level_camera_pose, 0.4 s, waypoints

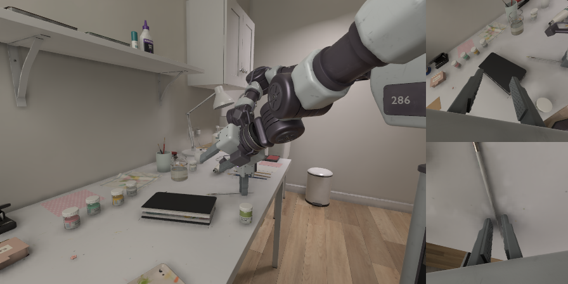R 118 342 747, 0 100 0, -13 0 99, 19. L -3 157 536, -61 55 57, 79 51 34, 54. Camera 339, 0 18 98, 100 0 0
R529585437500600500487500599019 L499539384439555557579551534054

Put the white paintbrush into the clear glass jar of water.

R529586437500600500487500599000 L499539384440555557579551534053
